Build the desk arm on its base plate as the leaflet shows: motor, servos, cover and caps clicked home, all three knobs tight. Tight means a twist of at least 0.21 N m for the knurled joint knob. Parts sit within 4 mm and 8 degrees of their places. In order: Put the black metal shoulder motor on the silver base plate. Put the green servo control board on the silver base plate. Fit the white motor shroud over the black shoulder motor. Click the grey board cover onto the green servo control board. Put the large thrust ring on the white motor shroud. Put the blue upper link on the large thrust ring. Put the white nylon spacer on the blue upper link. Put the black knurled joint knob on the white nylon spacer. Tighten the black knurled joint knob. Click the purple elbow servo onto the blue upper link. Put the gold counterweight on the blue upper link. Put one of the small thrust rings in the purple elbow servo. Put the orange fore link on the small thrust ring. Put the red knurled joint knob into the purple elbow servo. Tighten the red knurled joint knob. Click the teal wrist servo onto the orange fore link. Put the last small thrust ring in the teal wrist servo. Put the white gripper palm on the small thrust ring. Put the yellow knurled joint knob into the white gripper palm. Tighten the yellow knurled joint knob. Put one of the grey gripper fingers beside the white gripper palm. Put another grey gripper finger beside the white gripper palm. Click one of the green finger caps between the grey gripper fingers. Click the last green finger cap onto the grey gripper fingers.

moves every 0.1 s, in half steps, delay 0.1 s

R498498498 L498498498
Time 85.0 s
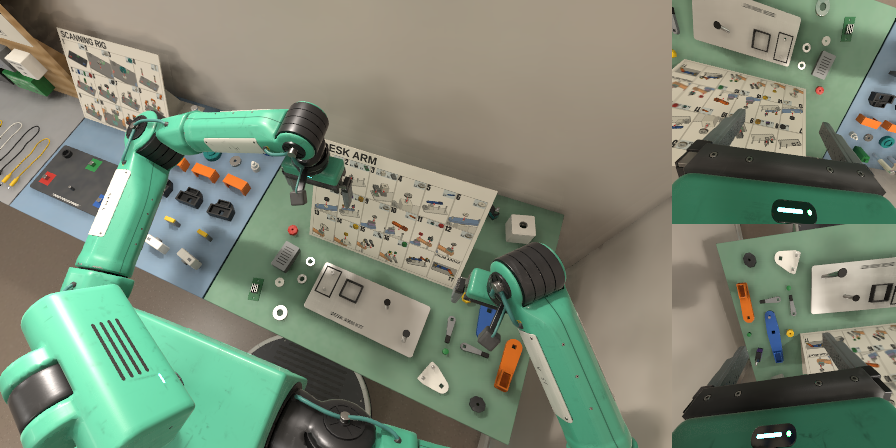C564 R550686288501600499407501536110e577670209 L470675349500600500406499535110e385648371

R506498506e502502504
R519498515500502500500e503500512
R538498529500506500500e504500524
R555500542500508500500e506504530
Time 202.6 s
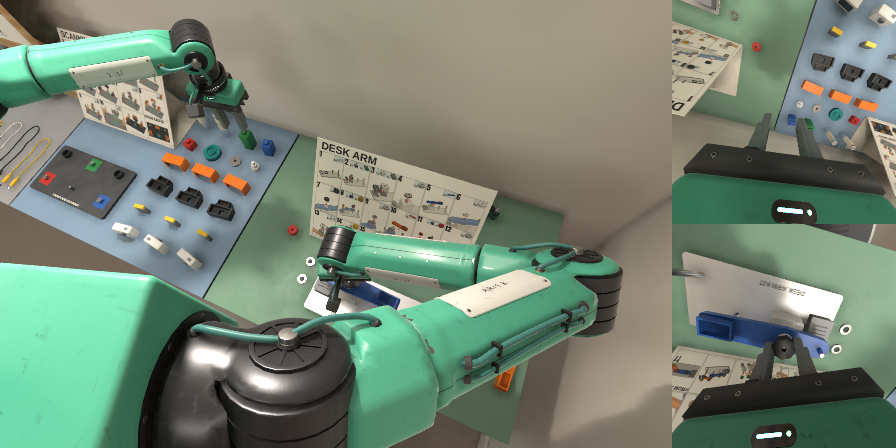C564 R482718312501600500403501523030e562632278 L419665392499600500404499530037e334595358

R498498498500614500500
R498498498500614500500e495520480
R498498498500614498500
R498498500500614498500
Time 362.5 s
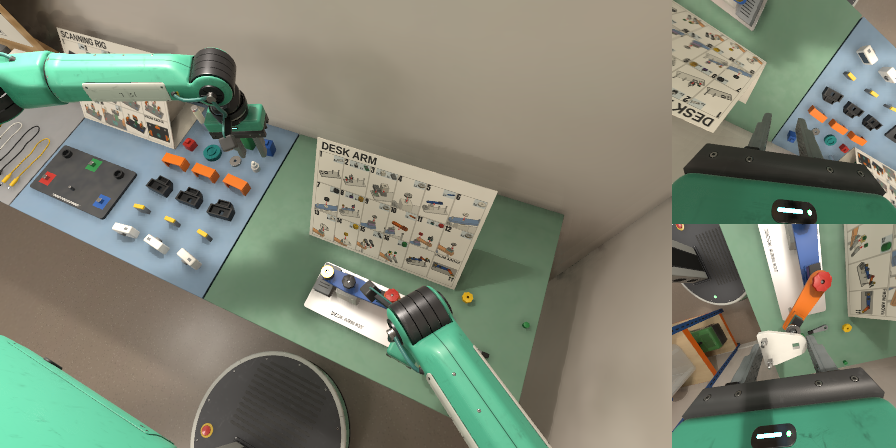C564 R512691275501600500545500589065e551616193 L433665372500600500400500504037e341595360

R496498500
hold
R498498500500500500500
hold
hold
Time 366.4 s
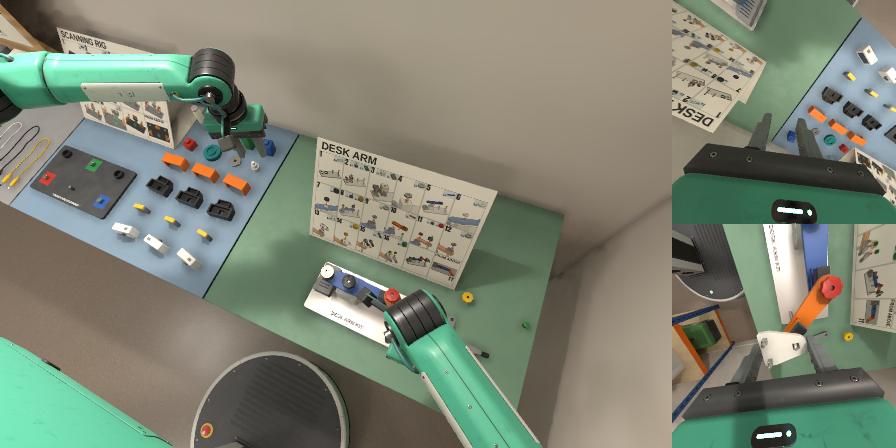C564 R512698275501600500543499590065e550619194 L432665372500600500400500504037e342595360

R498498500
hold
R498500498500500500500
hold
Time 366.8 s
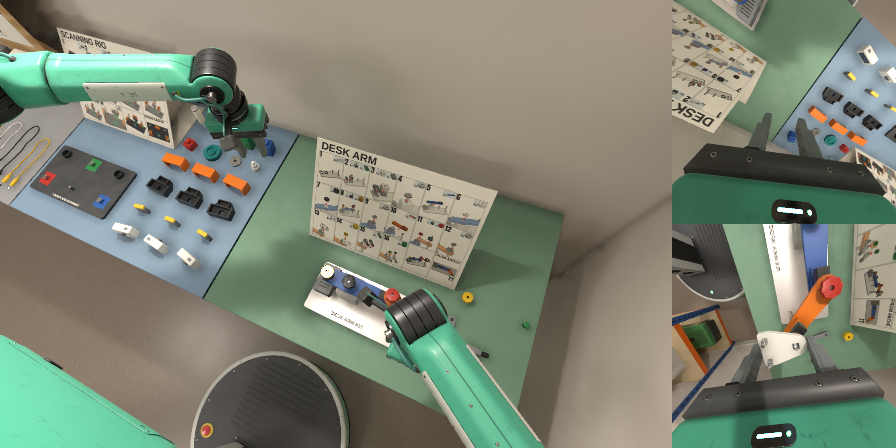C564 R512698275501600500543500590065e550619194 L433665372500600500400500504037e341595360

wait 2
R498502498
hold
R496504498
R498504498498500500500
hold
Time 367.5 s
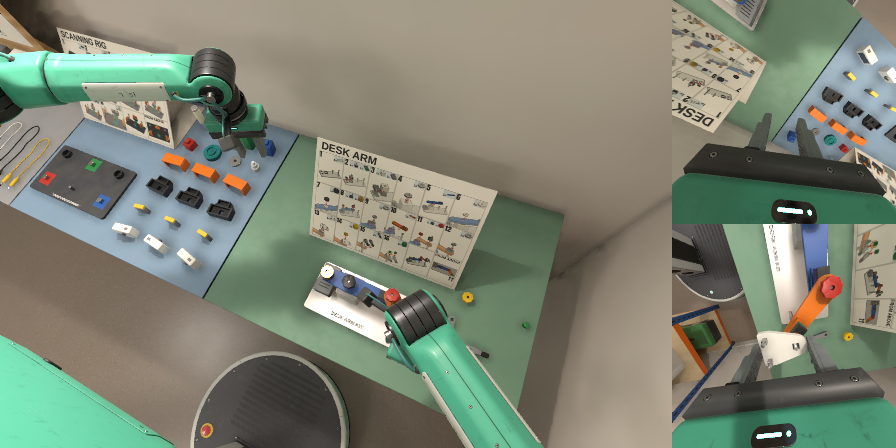C564 R512698275501600500543499590065e550619194 L432665372500600500400500504037e341595360

R496504500
R498504498
hold
R498504496
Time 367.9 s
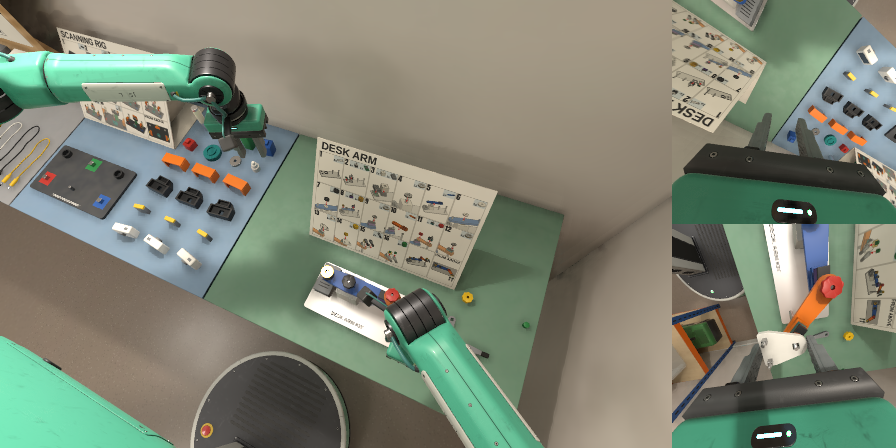C564 R512698275501600499543500590065e550619194 L432665372500600500400500504037e341595360

R496500498
R496498500
R496502500
R498504498
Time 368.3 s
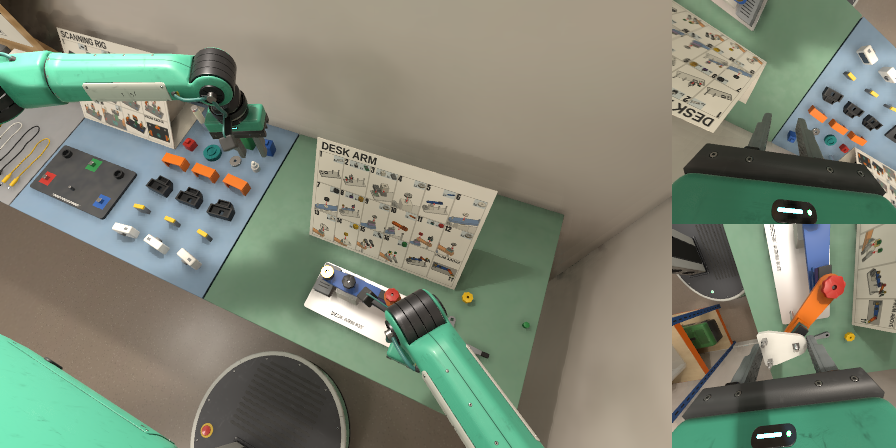C564 R512699275501600499543500590065e550620194 L432665372500600500400500504037e341595360

R496506498
R498506498
R498508498
hold
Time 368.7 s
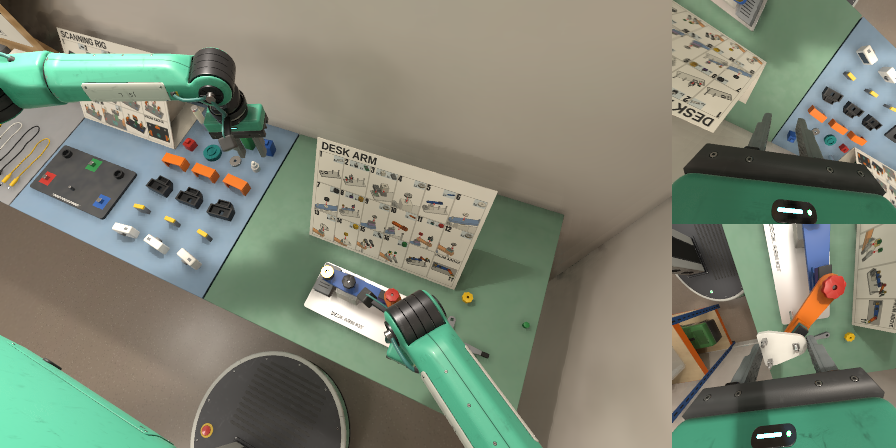C564 R512699275501600500543500590065e550620194 L432665372500600500400500504037e341595360

hold
R498508498500500500500
hold
R498506498
R498498500500500500500
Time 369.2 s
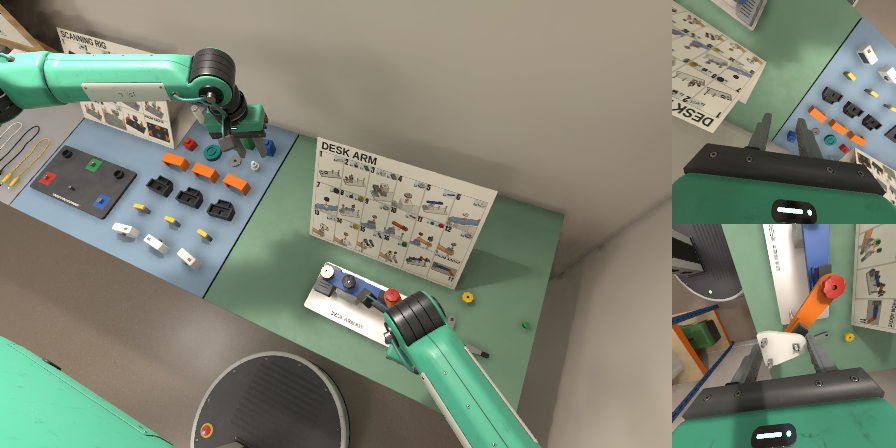C564 R512699275502600500543499590065e550620194 L432665372500600500400500504037e342595360

hold
hold
hold
R498500498
R498500498500500500514
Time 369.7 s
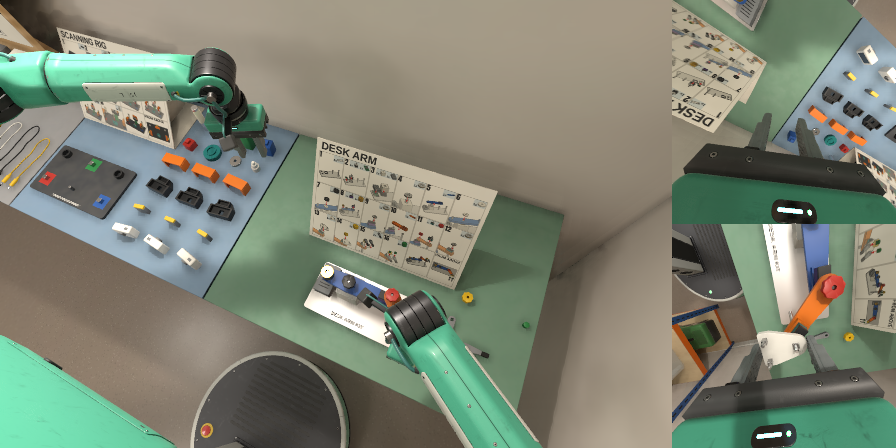C564 R512699275502600500543499590065e550619194 L432665372500600500400500504037e341595360

R498500498500500500509
hold
R498488498
R498472498
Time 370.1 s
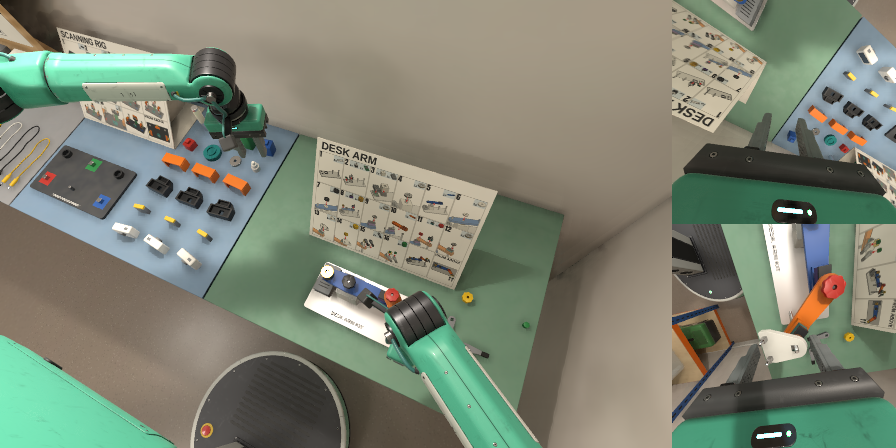C564 R512699275501600500543499590074e550619193 L433665372500600500400500504037e341595360

R500458500
R504450504500500500469
R515454513500504500500
R530466524500506500500
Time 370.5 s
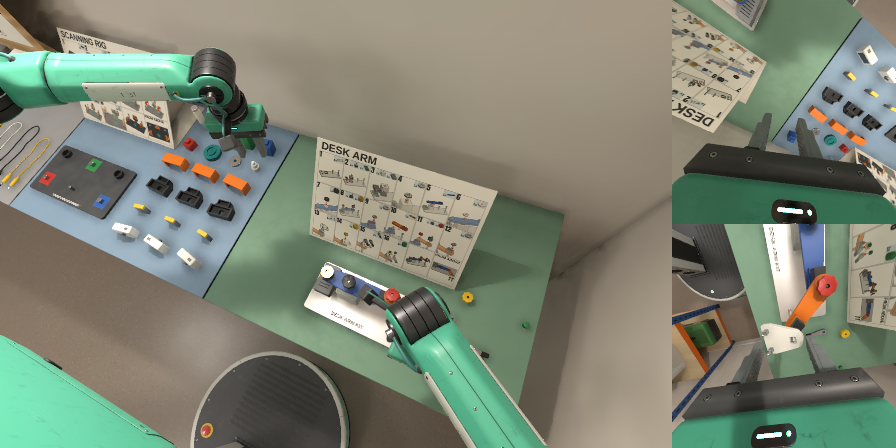C564 R513691276501600501543499590043e551616193 L432665372500600500400500504037e341595360

R547490535500508500500
R559514544500510500500
R564540548500512500500
R561556546500510500500
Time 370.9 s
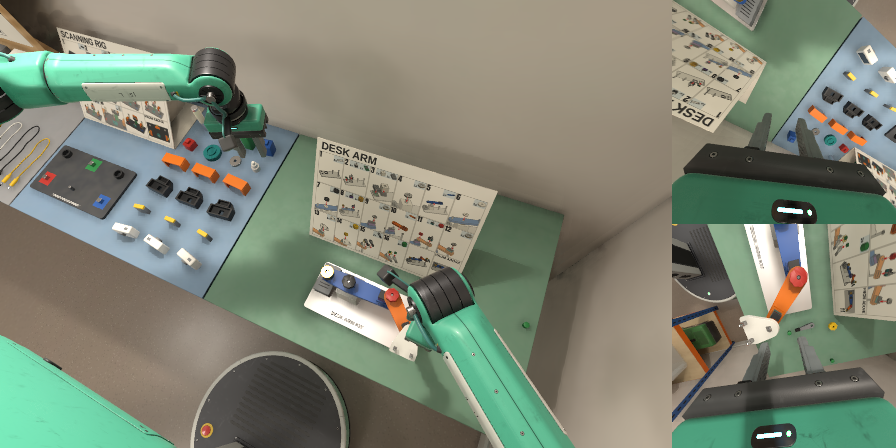C564 R524691284501600500549500587043e551618197 L432665372500600500400500504037e341595360

R555570542500510500500
R551578538500510500500
R549582537500508498500
R549582537500508498500
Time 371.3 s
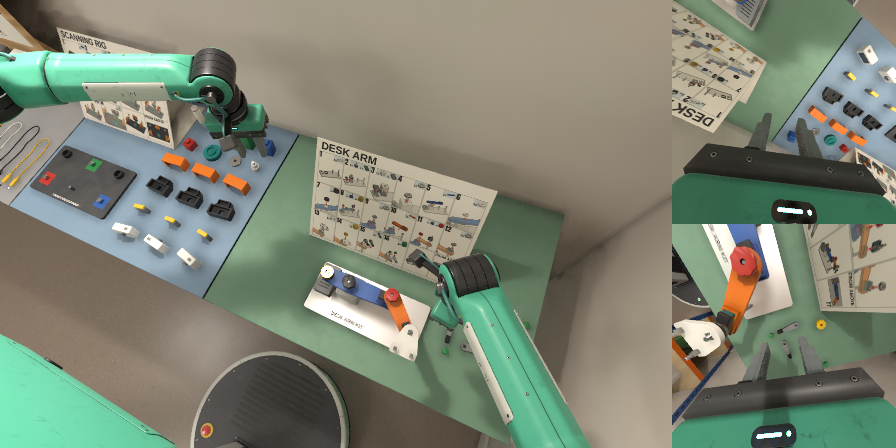C564 R536706293500600499555501583043e549626205 L433665372500600500400500504037e341595360

R551584536502508498500
R551584536502508500500
R547580535502508498500
R543574533502508498500
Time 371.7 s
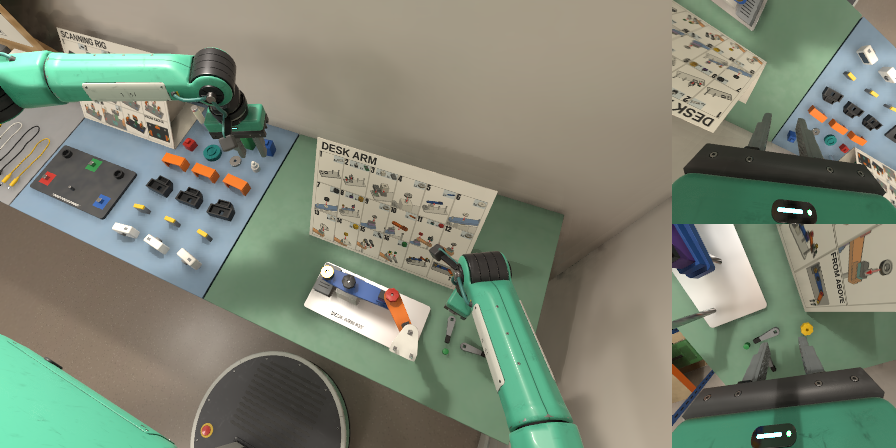C564 R547724300500600499560501580043e544635216 L433665372500600500400500504037e341595360

R534560526502506498500
R525544518500504498500
R515524511
R504508504
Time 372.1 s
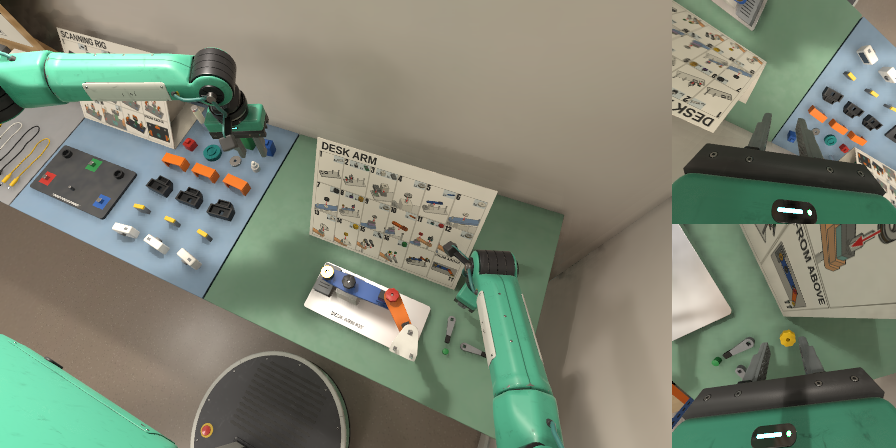C564 R554736306500600499563501578043e540640223 L433665372500600500400500504037e341595360

hold
hold
R498512498
R498526498502502500500
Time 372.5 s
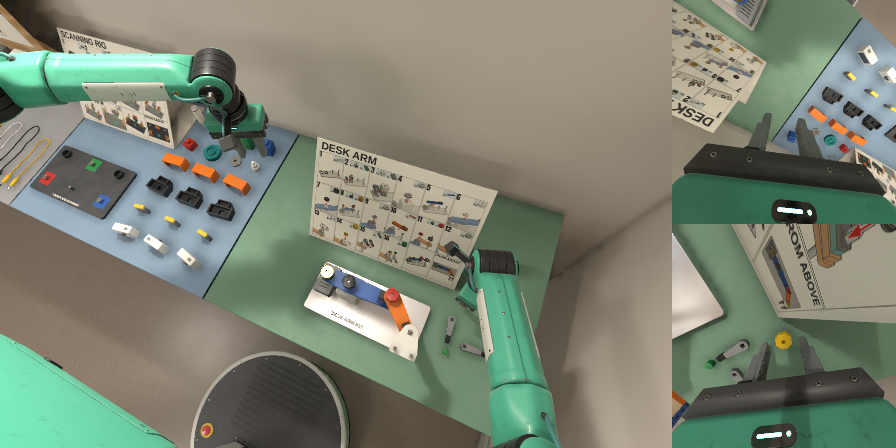C564 R555737306501600499563501578043e539640224 L432665372500600500400500504037e341595360

R498528498
R498522498
R498512498
hold
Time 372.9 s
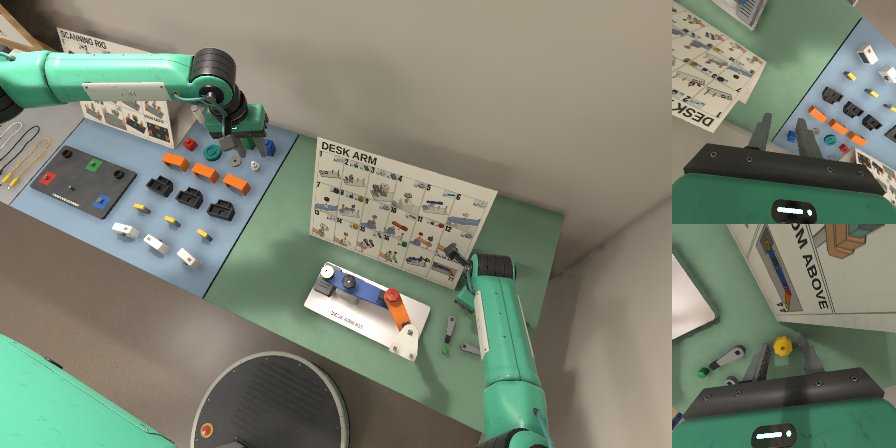C564 R555743306500600499564500577043e537643225 L432665372500600500400500504037e341595360

hold
R498496498500498498460
R498496498500498498460
R498496498500500500464
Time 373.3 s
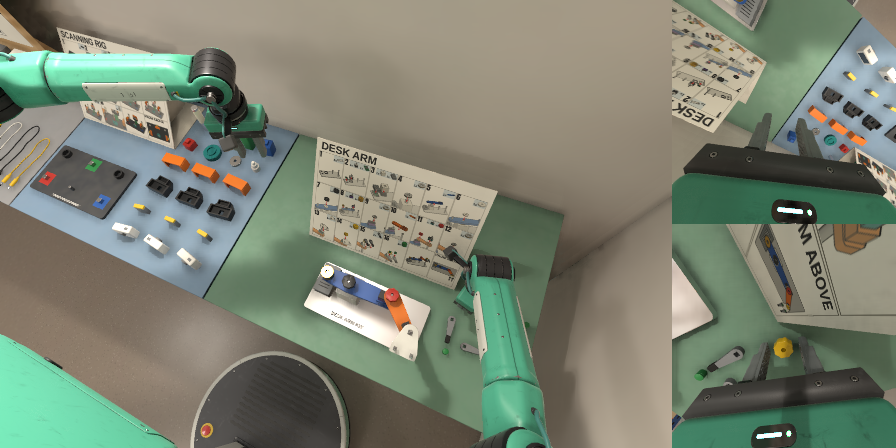C564 R555743305501600499563500578026e537643225 L432665372500600500400500504037e341595360

hold
R498498498
hold
hold
hold
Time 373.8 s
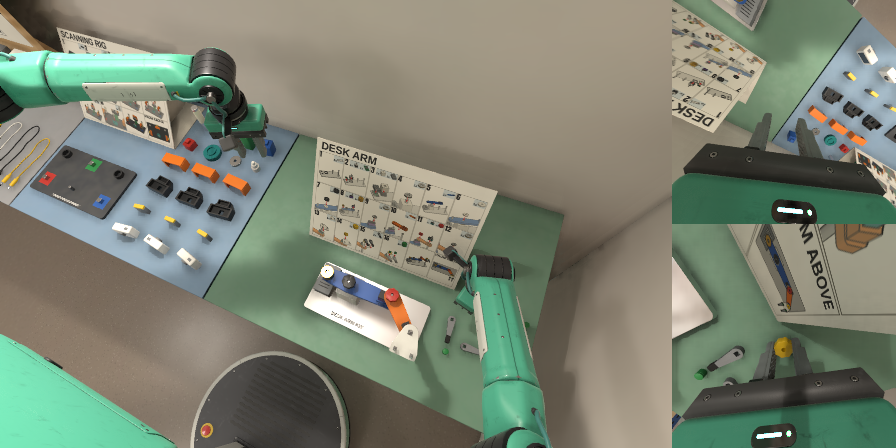C564 R555743305501600499563500577023e537643225 L432665372500600500400500504037e341595360

R496486498500498500500
R492474495500496500500
R485456489502486500500
R475444482502476500500
R460430473500464500500
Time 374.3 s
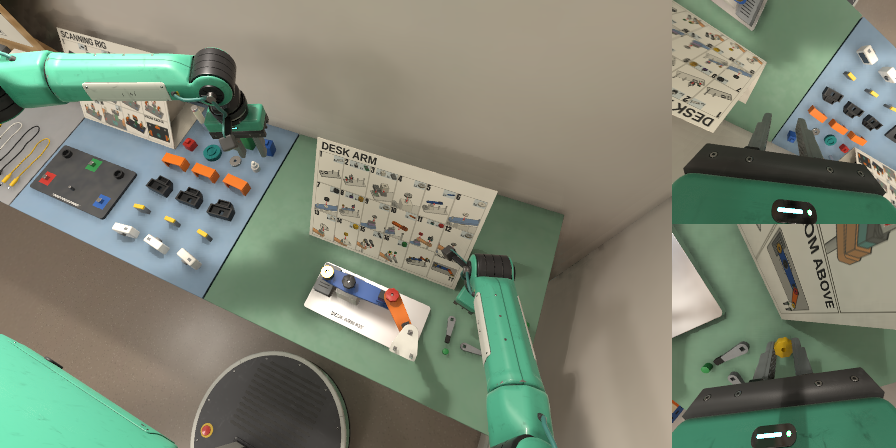C564 R553737304501600500558499582023e541639220 L433665372500600500400500504037e341595360

R450424468498454500500
R445422464500448500500
R441422462500446500500
R441422462498444500500
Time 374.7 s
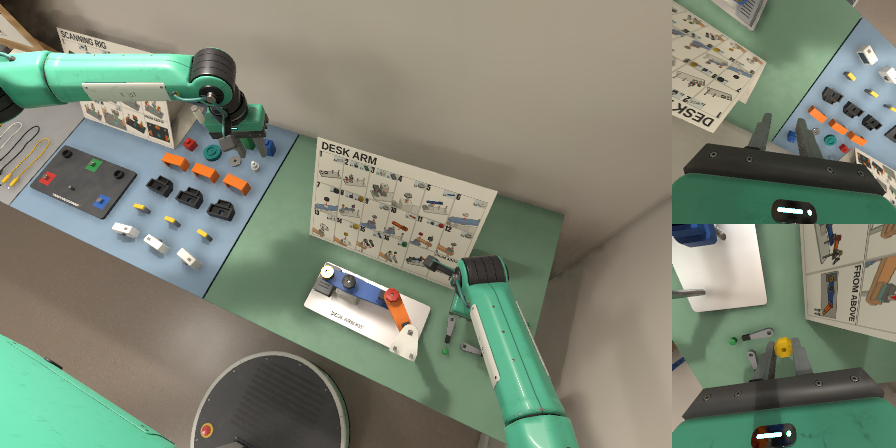C564 R543721298502600501528499596023e547629209 L432665372500600500400500504037e341595360

R441420464498444502500
R441420464498444502500
R439422462500444500500
R439424460500444500500
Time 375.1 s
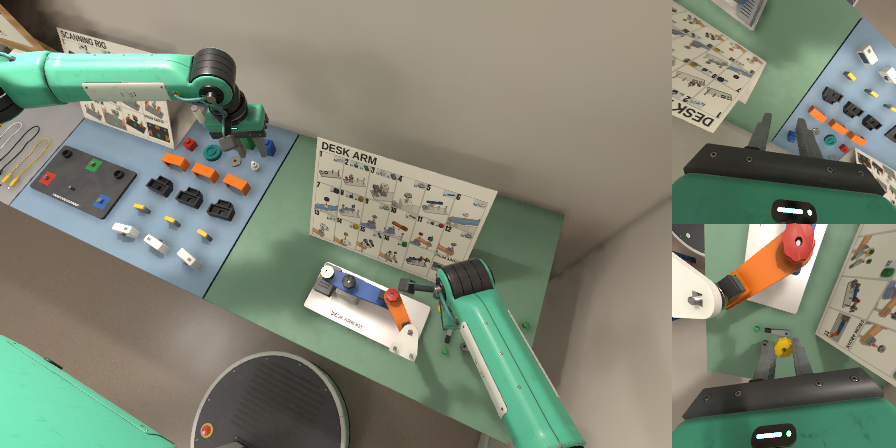C564 R531705290501600501488499599023e551620202 L432665372500600500400500504037e341595360

R441428462498444500500
R443442464498446500500
R445460466498448500500
R456480473500458500500
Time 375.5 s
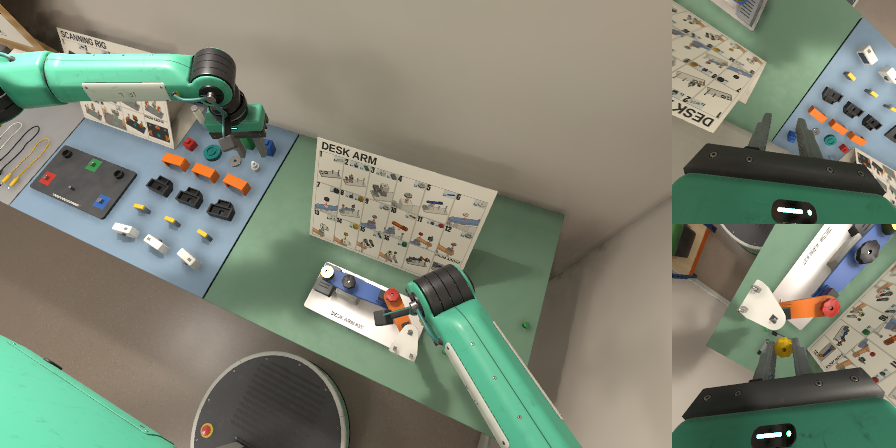C564 R520692282501600501451500587023e552615197 L432665372500600500400500504037e341595360

R468492480500470500500
R481498487500484502500
hold
hold
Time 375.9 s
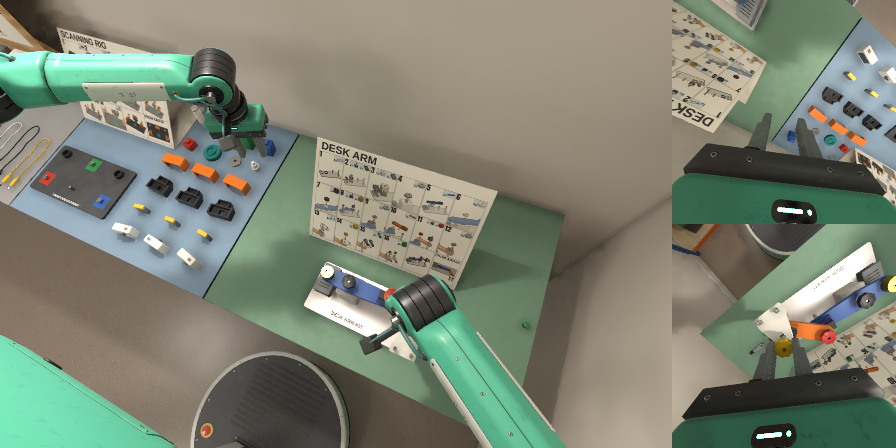C564 R514691279500600501435500576023e552614196 L432665372500600500400500504037e341595360

hold
R498498500500500496500
R498500500499502492500
R498502500
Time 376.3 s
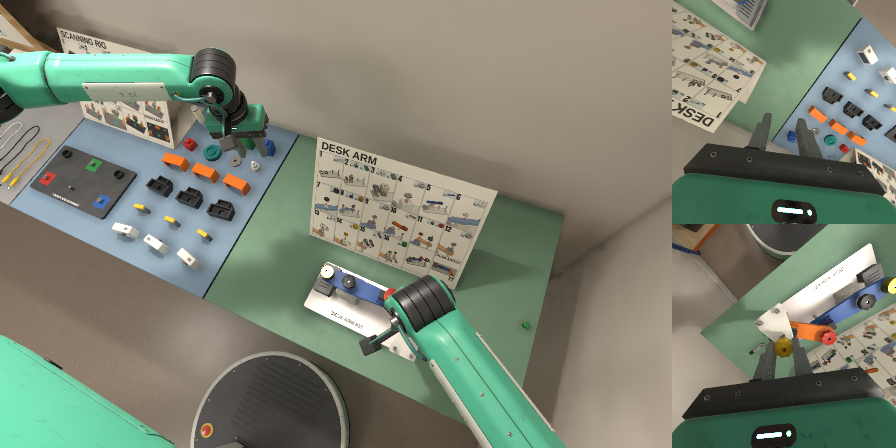C564 R514691279502600500435501576023e552614197 L433665372500600500400500504037e341595360

R498504500500502496500
R498504498
R498506498
R498508498
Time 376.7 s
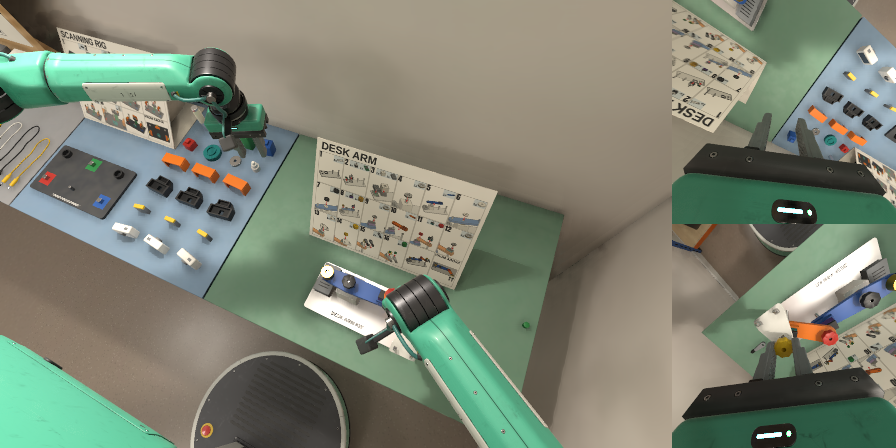C564 R514692279504600500436502577023e552615197 L432665372500600500400500504037e341595360

R498508498
R498508498
R498510498
R496508498
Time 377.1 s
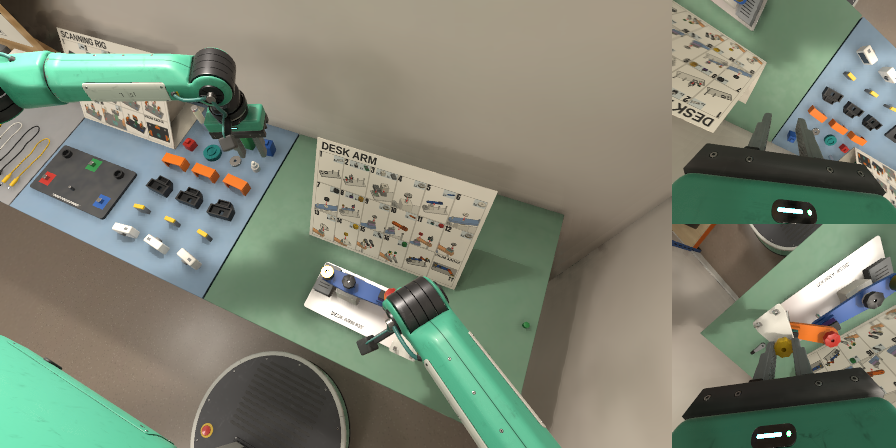C564 R514695279504600500436502577023e552616198 L432665372500600500400500504037e341595360

R496508498
R496506498
hold
hold
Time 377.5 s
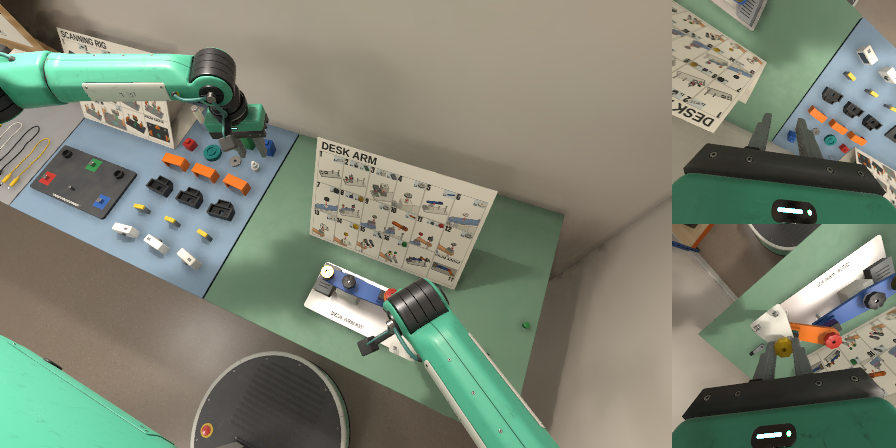C564 R514695279504600501436502577023e552616198 L432665372500600500400500504037e341595360

hold
R496502498502544500500
R496502498502588500500
R496502498504608500500
R496502500504610500500
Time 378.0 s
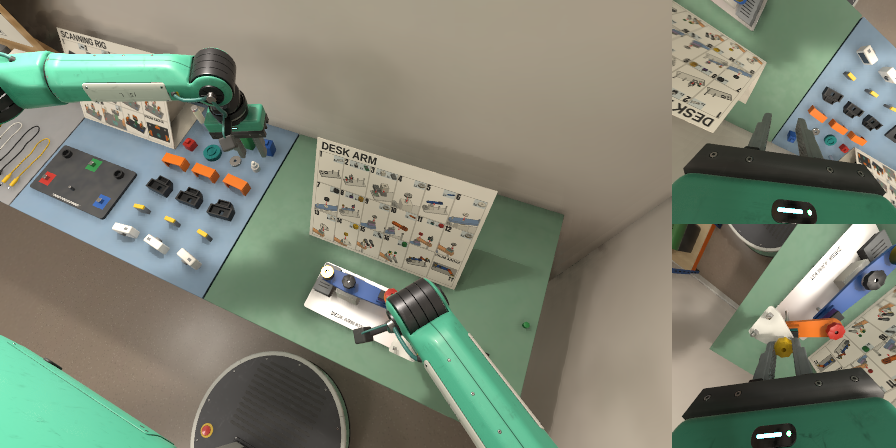C564 R514695279504600500471501596023e551618197 L432665372500600500400500504037e341595360

R496502500504612500500e496512500
R496502502506612500500
R496502502506610500500
R496502502508612499500
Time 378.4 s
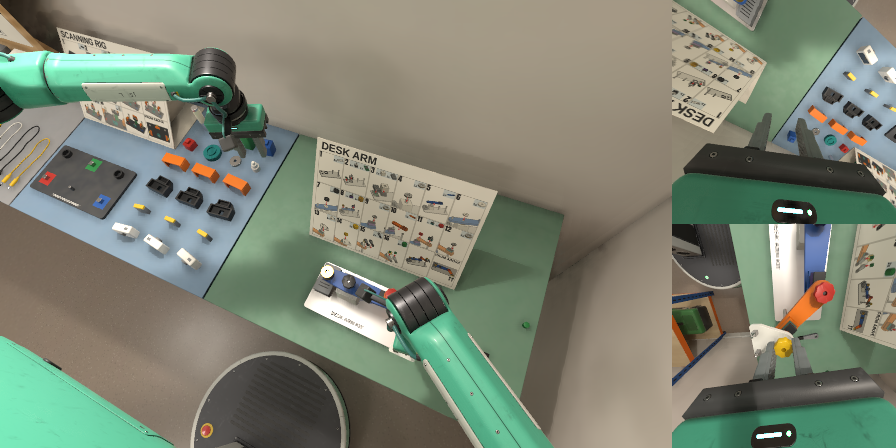C564 R514695278504600499548499588023e550621196 L433665372500600500400500504037e341595360

R496502502508612499500
R496502504508612499500
R498502504508612499500
R498502504506606498500
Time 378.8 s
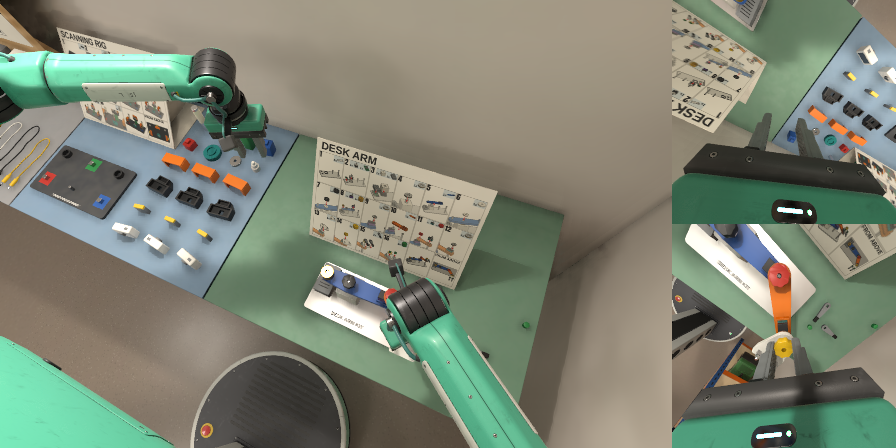C564 R514696278503600499596497527023e549624195 L432665372500600500400500504037e341595360

R498502504506584498500
R498502504504556498500
R498502502504540498500
R498502502504538498500
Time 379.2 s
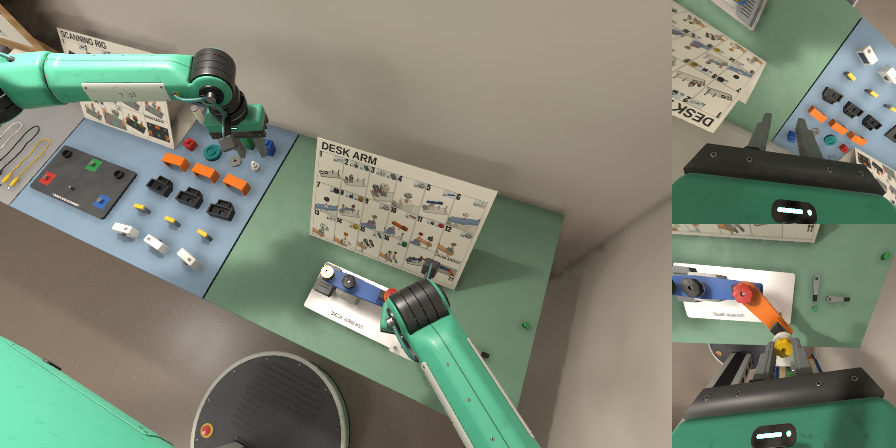C564 R514696279503600499596497474023e547626194 L432665372500600500400500504037e342595360

R498502502504538498500
R498502502504542498500
R498502502504566498500
R498502502504594498500
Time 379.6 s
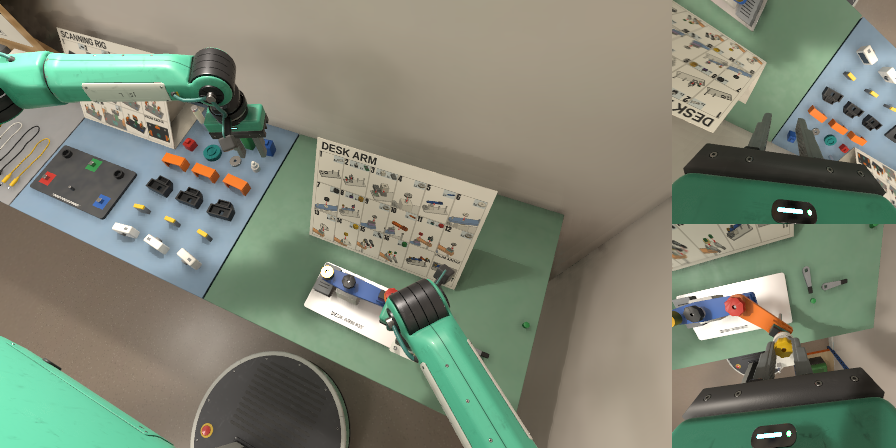C564 R514696279503600500584497446023e546628193 L432665372500600500400500504037e342595360

R498502502504608498500
R498502502506610500500e490520497
R498502500506612500500
R498500500504612500500
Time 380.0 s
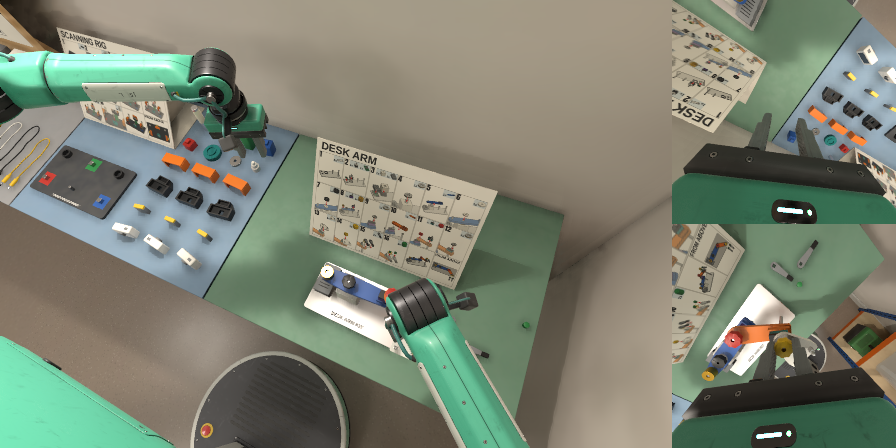C564 R514696279503600500524499403023e544632192 L432665372500600500400500504037e341595360

R498500500504612500500
R498500500506610500500
R498500500506610500500
R500500500506604500514
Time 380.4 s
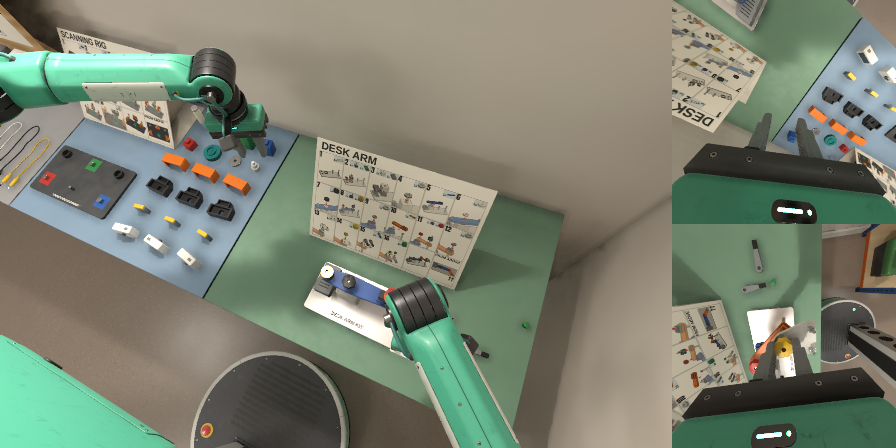C564 R514696279504600499447501415023e540638191 L432665372500600500400500504037e341595360

R500500500506568500513
R498500498504528498500
hold
R498498500
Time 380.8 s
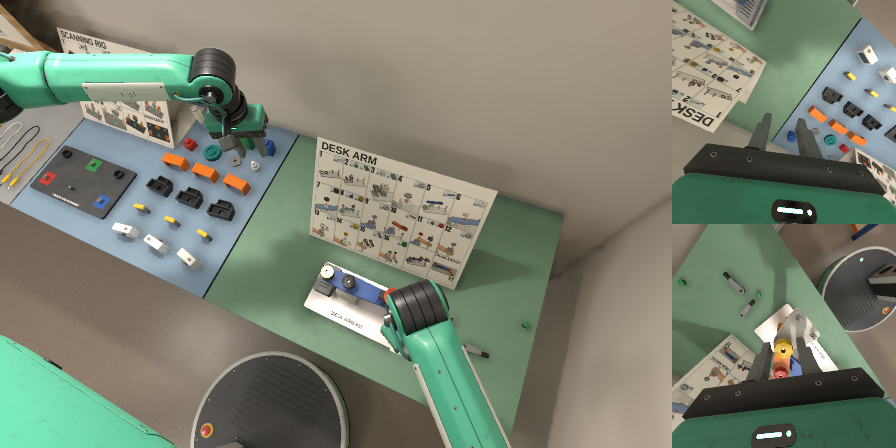C564 R514696279504600500418503443036e538641190 L432665372500600500400500504037e341595360

hold
R498498500500492500500
R498498498500456500500
R498498498498416500500
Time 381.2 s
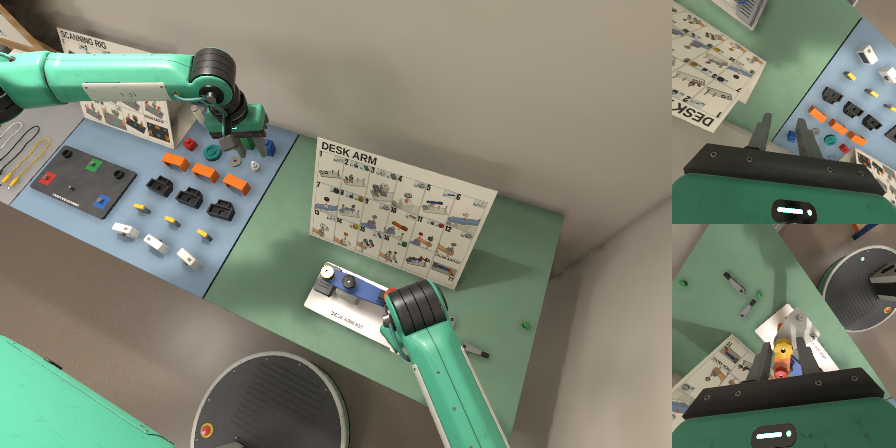C564 R514696279504600500421503439036e539640190 L432665372500600500400500504037e341595360

R498498498496396498500
R498498500496394498500
R498498498498392498500
R498498498498392500500
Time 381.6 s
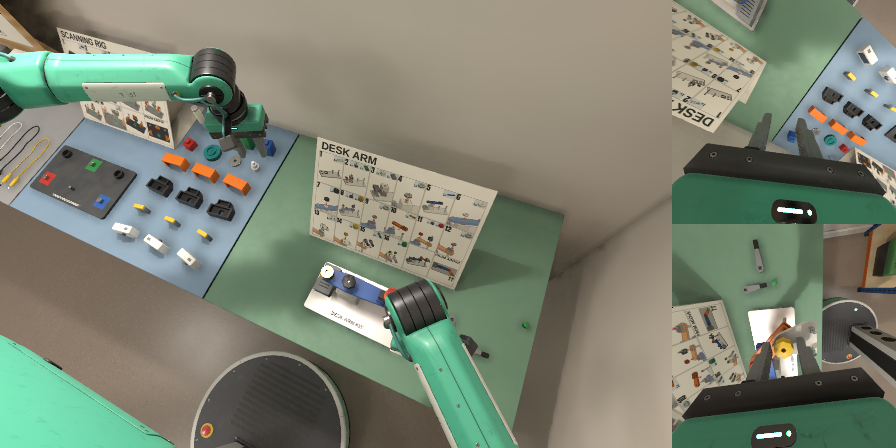C564 R514696279504600500483501402036e543634191 L432665372500600500400500504037e341595360

R498498496496392500500
R498496498496392498500
R498498498498392498500
R498498498498392498500
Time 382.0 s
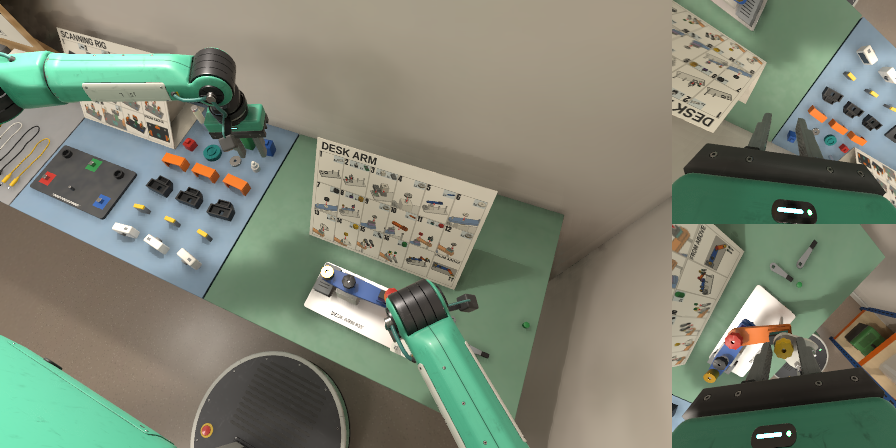C564 R514696279504600500558498419036e546629193 L432665372500600500400500504037e341595360

R498498498496394498500
R496498500496392498500
R498498500496392500500
R498498498496392500500e511478511
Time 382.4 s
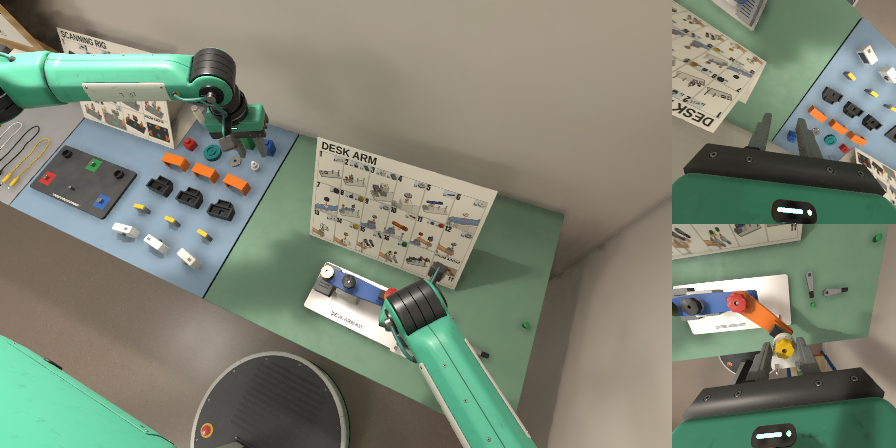C564 R514696279504600500598496483036e548626194 L432665372500600500400500504037e341595360

R498498498496392500500
R498498498498392498500
R498498498498392498500
R498496498496392498500
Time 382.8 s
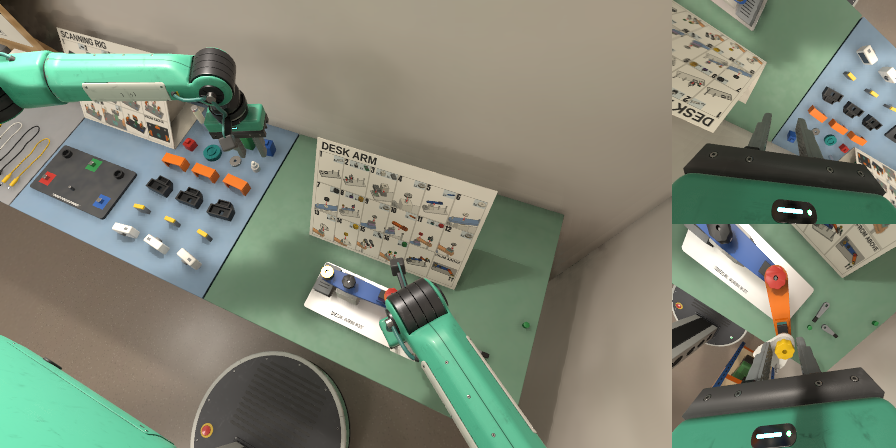C564 R514696279504600501582496558036e550621195 L432665372500600500400500504037e341595360

R496496500496392500500
R496498500496392500500
R498498498496392500500
R498498498496392498500
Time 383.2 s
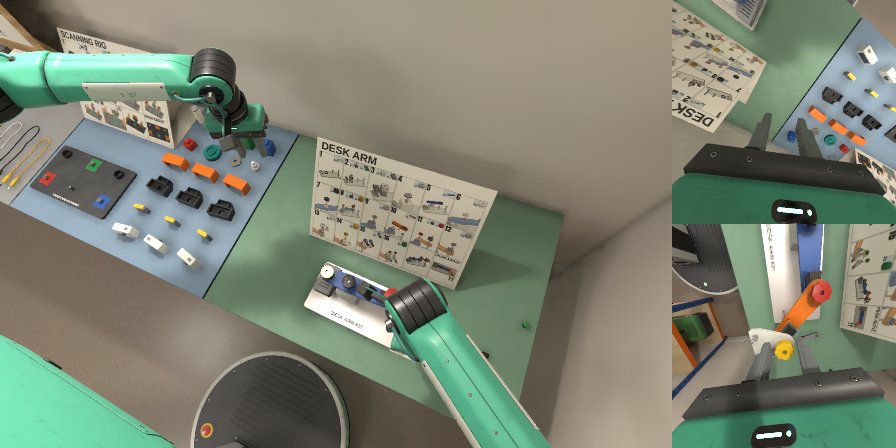C564 R514696279504600500518499598036e551619197 L432665372500600500400500504037e341595360

R498498498498392498500
R498498498498392498500
R498498500496392498500
R496498498496390498500
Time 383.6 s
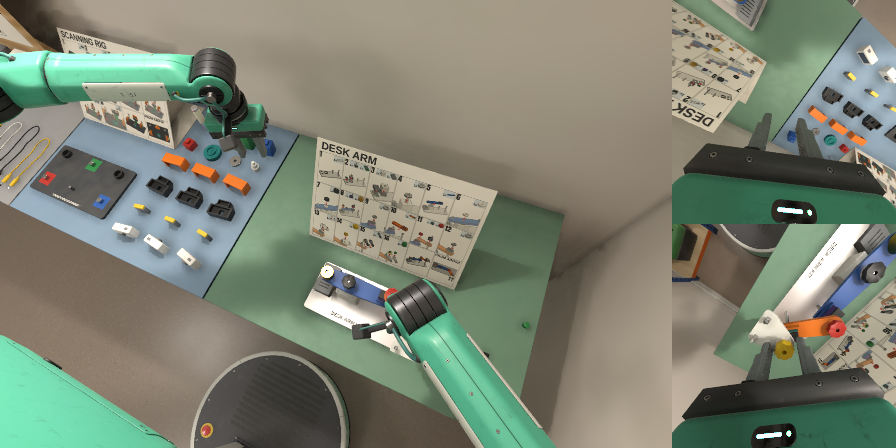C564 R514696279504600501443502582036e552617198 L432665372500600500400500504037e341595360

R498498498496392500500
R498498498496398500500
R498498500498434500500
hold
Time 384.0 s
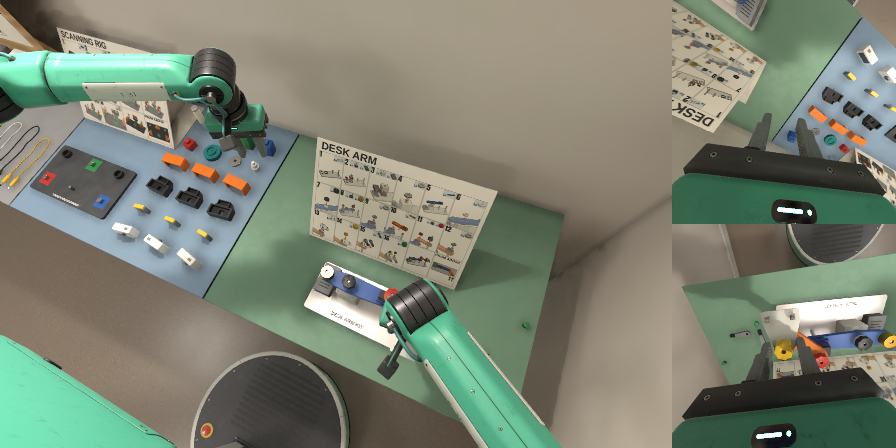C564 R514696279504600500402503522036e552615199 L432665372500600500400500504037e341595360

R498498498
hold
R498498498500500498500
hold
R496496500500494502500
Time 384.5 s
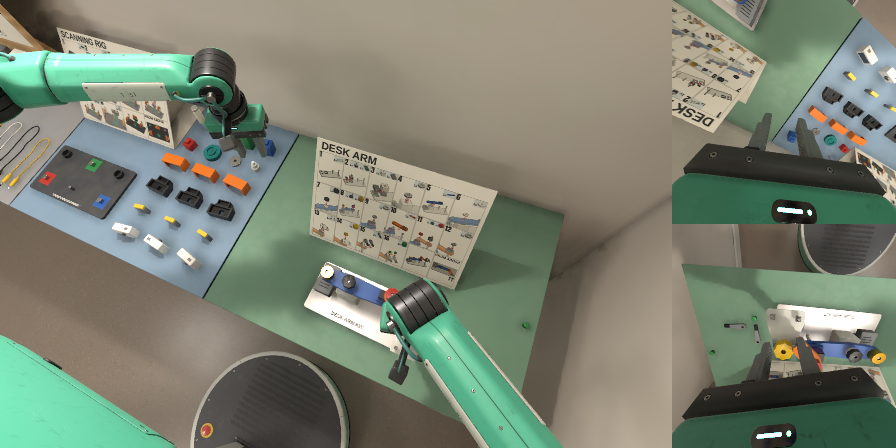C564 R514696279504600500402504518036e552615199 L432665372500600500400500504037e341595360

R498490500498482506500
R500490500498480504464
Re503494508
hold
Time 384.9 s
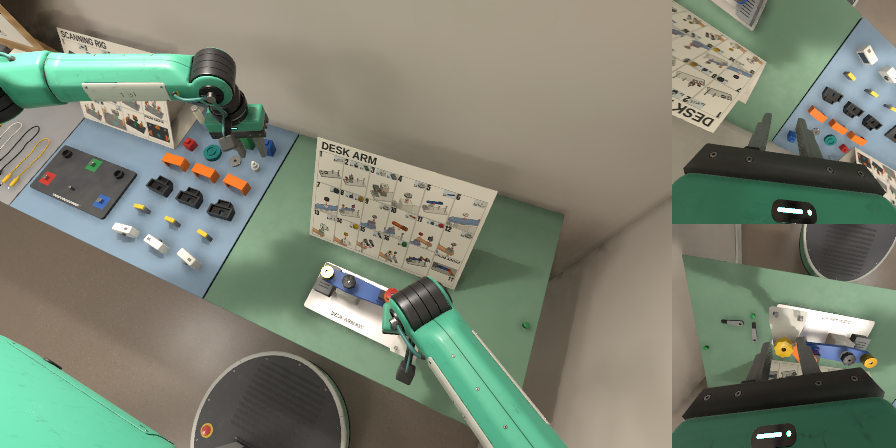C564 R514695279501600500400501507024e553613199 L432665372500600500400500504037e341595360

R498498500500500500500
R498498498500524500500
R498498498500568500500
R498498498500600500500
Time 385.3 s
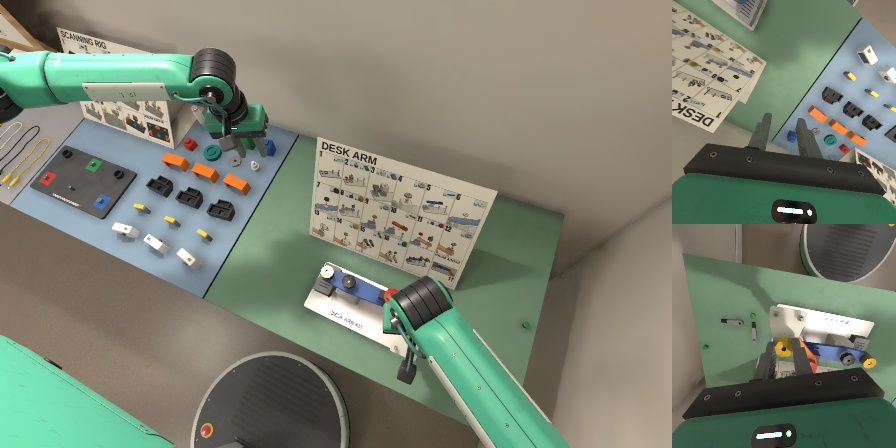C564 R514695279501600500402501520023e553614199 L432665372500600500400500504037e341595360

R498498500500610500500
R496498500500610500500
R496498498500614500500
R496498500502614500500
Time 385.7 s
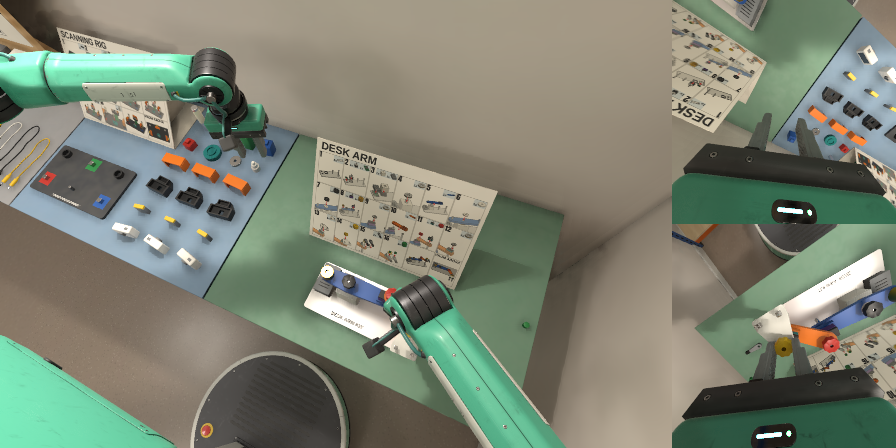C564 R515695279501600499445502584023e552616198 L433665372500600500400500504037e341595360

R496498500502612500500
R496498500502610500500
R496498500502612500500
R496498500502614500500e496510500
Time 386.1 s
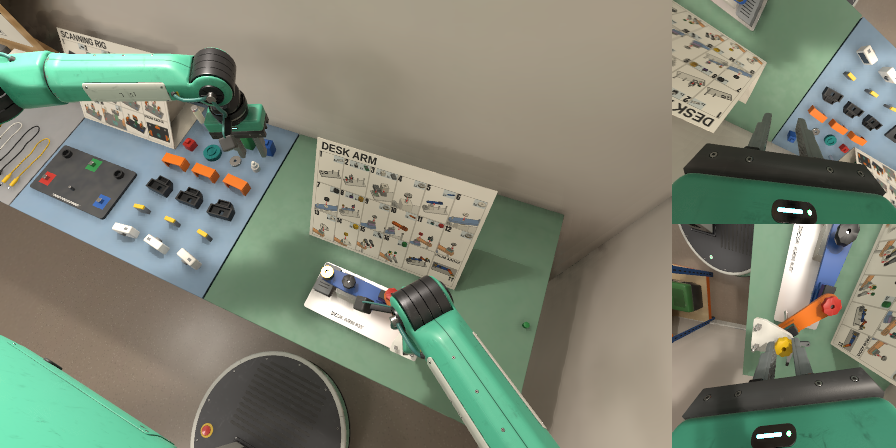C564 R515695279501600499523501597023e551619196 L433665372500600500400500504037e341595360

R496498500502614500500
R496498500502612500500
R496498500502612500500
R498498502502612498500
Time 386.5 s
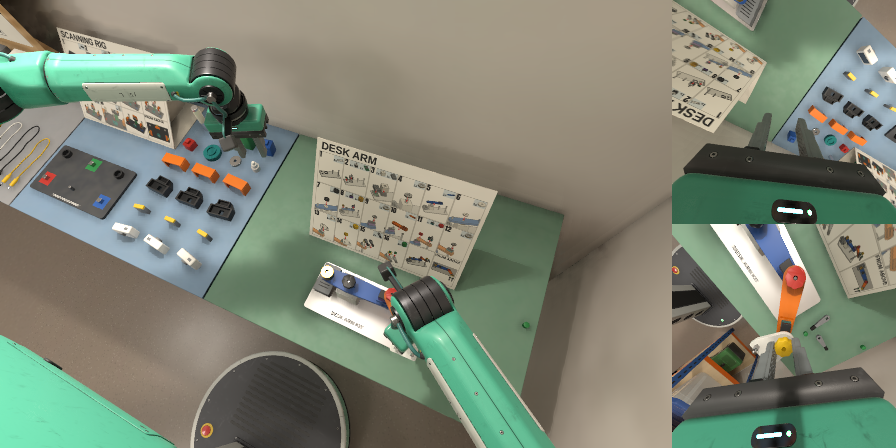C564 R514695279501600499587500550023e550621195 L433665372500600500400500504037e341595360

R498498502502612498500
R498498500502598498500
R498498500502568498500
R498498500500546498500
